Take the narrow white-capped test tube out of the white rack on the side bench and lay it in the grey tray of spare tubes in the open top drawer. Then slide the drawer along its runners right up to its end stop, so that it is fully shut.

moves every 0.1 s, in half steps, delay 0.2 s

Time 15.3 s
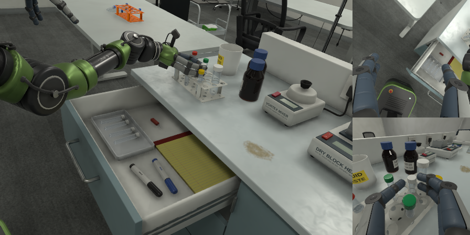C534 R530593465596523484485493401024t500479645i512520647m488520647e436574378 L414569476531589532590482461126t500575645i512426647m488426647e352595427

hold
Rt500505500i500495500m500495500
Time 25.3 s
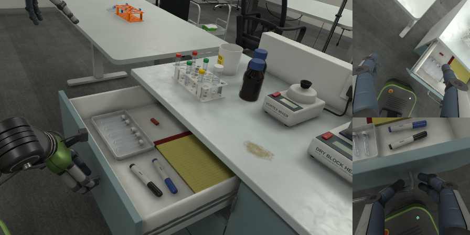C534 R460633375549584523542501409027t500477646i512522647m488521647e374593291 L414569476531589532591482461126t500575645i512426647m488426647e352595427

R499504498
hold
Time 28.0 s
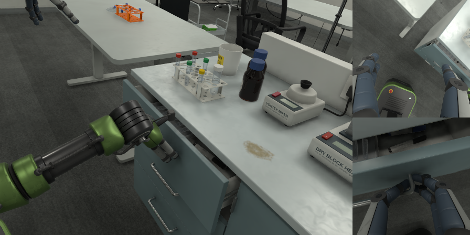C534 R512634407555580525541500409000t500490644i512510646m488504645e419601327 L414569476531589532591482461126t500575645i512426647m488426647e352595427

R525492515
R518492511
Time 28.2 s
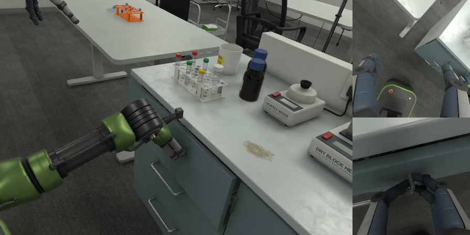C534 R516634410555580525541500409000t500490644i512510646m488504645e423600329 L414569476531589532591482461126t500575645i512426647m488426647e352595427

R514492508501498497500
R510492506
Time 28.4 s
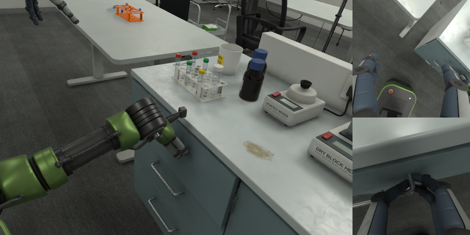C534 R517634411556579525541500409000t500490644i512510646m488504645e424600330 L414569476531589532591482461126t500575645i512426647m488426647e352595427

R507492505
R506492503
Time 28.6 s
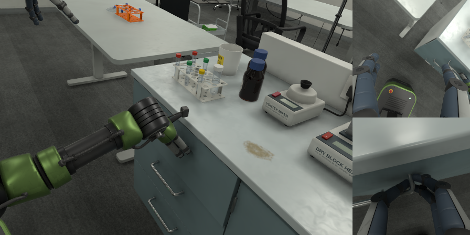C534 R519634411556579525541500409000t500490644i512510646m488504645e425600331 L414569476531589532591482461126t500575645i512426647m488426647e352595427

R505492501i500477488m500484491
R504492502
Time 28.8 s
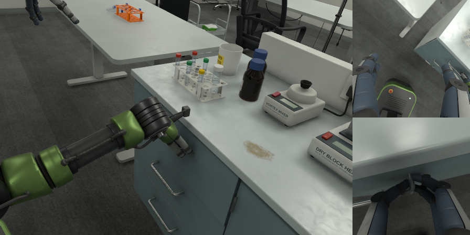C534 R519634412556579525541500409000t500490644i512510646m488504645e426600332 L414569476531589532591482461126t500575645i512426647m488426647e352595427

R503492501
R503492501
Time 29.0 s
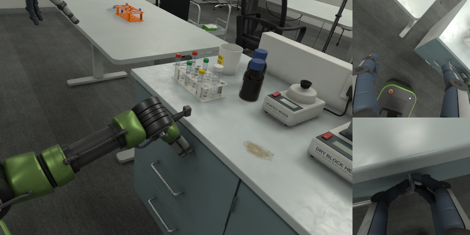C534 R520634412556579525541500409000t500490644i512510646m488504645e426599332 L414569476531589532591482461126t500575645i512426647m488426647e352595427

R504492502
R506492503
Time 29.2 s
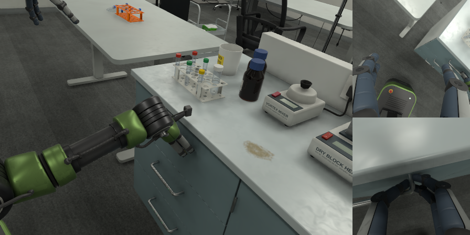C534 R520634413556579525541500409000t500490644i512510646m488504645e427599332 L414569476531589532591482461126t500575645i512426647m488426647e352595427

R507492505
R509492504
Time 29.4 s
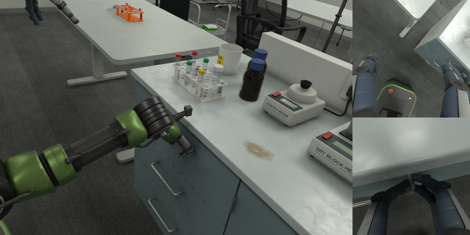C534 R521634413556579525541500409000t500490644i512510645m488504645e427599332 L414569476531589532590482461126t500575645i512426647m488426647e352595427

R510492506
hold
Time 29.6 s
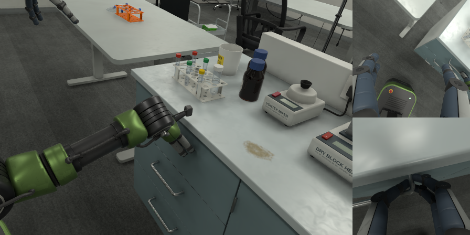C534 R521634413556579525541500409000t500490644i512510645m488504645e427599333 L414569476531589532590482461126t500575645i512426647m488426647e352595427

Ri500479490m500482489
hold
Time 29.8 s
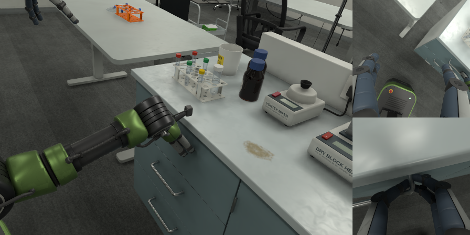C534 R521634413555579525541500409000t500491644i512510645m488504645e427599333 L414569476531589532590482461126t500575645i512426647m488426647e352595427

hold
R509492504t500513494i500489496m500491496
R505492501t500499500i500499500m500500501
R503492501t500498500i500501500m500501500
R499490498t500497500i500503500m500502499
R492478493t500497500i500504501m500503499
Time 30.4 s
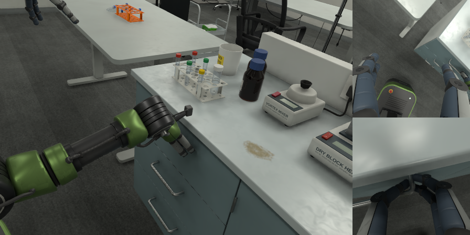C534 R521634413556579525541500409003t500488644i512511645m488506647e427599333 L414569476531589532591482461126t500575645i512426647m488426647e352595427

R481464488t500492500i500509501m500512499
R466448478t500481501i500520502m500520499
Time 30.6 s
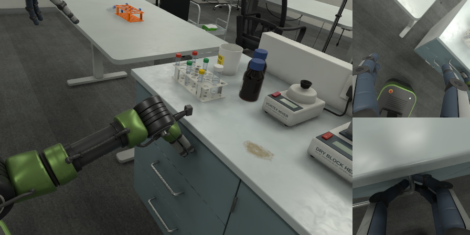C534 R521633413556579525541500409007t500487644i512513645m488509647e427599333 L414569476531589532591482462126t500575645i512426647m488426647e352595427

R451444471499500503500t500476501i500525501m500526498
R436442461497500506500t500476501i500524501m500528500
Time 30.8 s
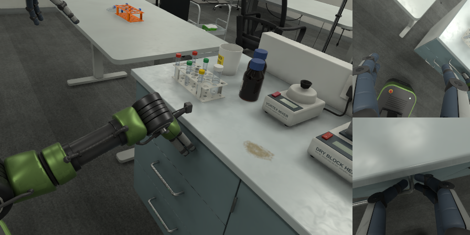C534 R519629412556578525542500409022t500479645i512520646m488517646e426600332 L414569476531589532591482461126t500575645i512426647m488426647e352595427

R425442454496500509500t500485500i500514500m500518500
R416446447494500510500m500508501
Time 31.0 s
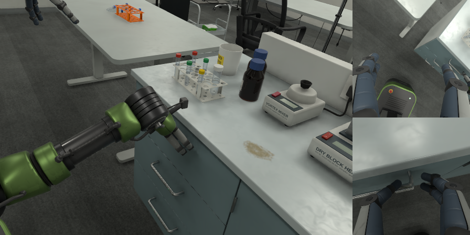C534 R515625409556579525542500409055t500464646i512536647m488535646e423600330 L414569476531589532591482461126t500575645i512426647m488426647e352595427

R416450447495500512500
R429458453494500510500i500501500
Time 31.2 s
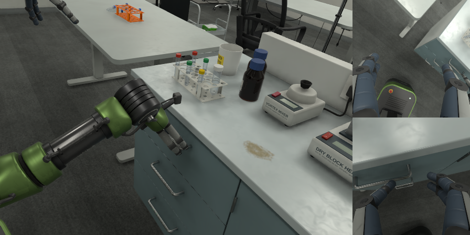C534 R508620405553581524542500409068t500457645i512542647m488543646e419601327 L414569476531589532590482461126t500575645i512426647m488426647e352595427

R445468465496500509500
R466480478
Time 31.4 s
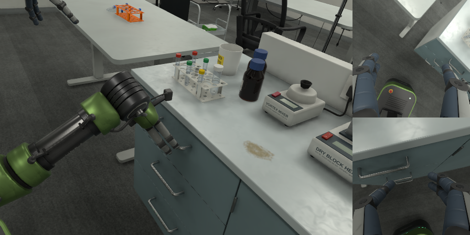C534 R502617401551583523542500409069t500456645i512542647m488543647e416602324 L414569476531589532590482461126t500575645i512426647m488426647e352595427

hold
hold
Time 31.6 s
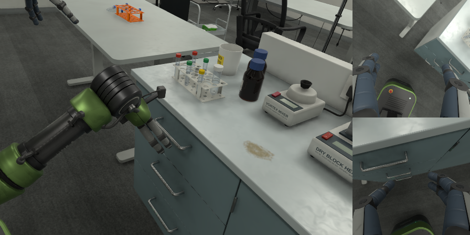C534 R498615398549584522542500409069t500456645i512542647m488543647e414602323 L414569476531589532591482461126t500575645i512426647m488426647e352595427

hold
hold
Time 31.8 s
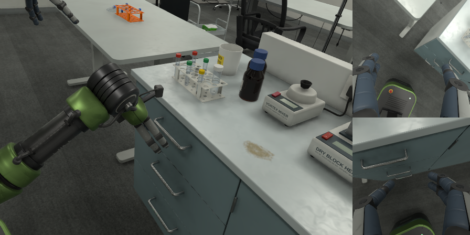C534 R498614398549584522542500409069t500456645i512543647m488543647e414602323 L414569476531589532591482461126t500575645i512426647m488426647e352595427

hold
R499500498
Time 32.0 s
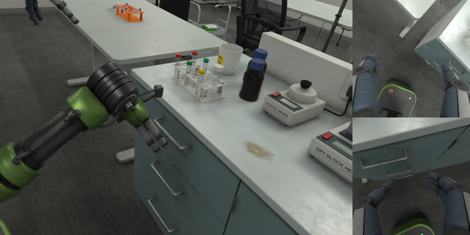C534 R498614398549584522542500409069t500456645i512543647m488543647e414602323 L414569476531589532591482461126t500575645i512426647m488426647e352595427

hold
hold
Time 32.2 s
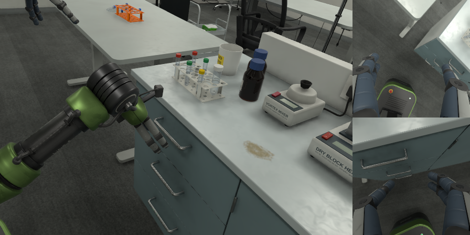C534 R498614398549584522542500409069t500456645i512543647m488543647e414602323 L414569476531589532591482461126t500575645i512426647m488426647e352595427

R499498498
hold
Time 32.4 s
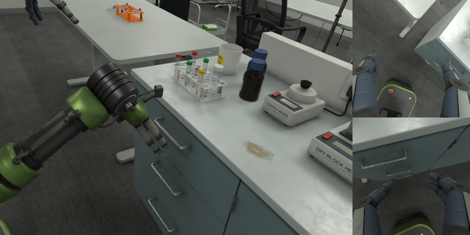C534 R498615398549584522542500409069t500456645i512543647m488543647e414602323 L414569476531589532591482461126t500575645i512426647m488426647e352595427

hold
hold
